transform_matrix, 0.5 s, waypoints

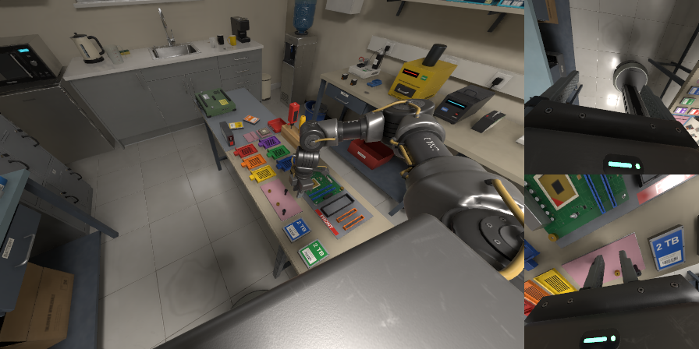R 454 -334 82, 0 0 -100, -99 12 0, 28. L 477 416 437, 0 0 -100, 0 -100 0, 110. Base. Camera 121 -30 704, 59 -25 -77, -39 -92 0
right matrix: -0.123 -0.992 -0.002 0.454 -0.992 0.123 -0.002 -0.334 0.003 0.002 -1.000 0.082; gripper: 0.028
left matrix: 1.000 0.000 -0.001 0.477 0.000 -1.000 0.000 0.416 -0.001 0.000 -1.000 0.437; gripper: 0.110
base: 0.000 0.000 0.000

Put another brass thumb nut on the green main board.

right matrix: 0.534 -0.846 0.001 0.465 -0.846 -0.534 0.003 -0.260 -0.002 -0.002 -1.000 0.060
left matrix: 1.000 0.000 -0.001 0.477 0.000 -1.000 -0.001 0.416 -0.001 0.001 -1.000 0.437
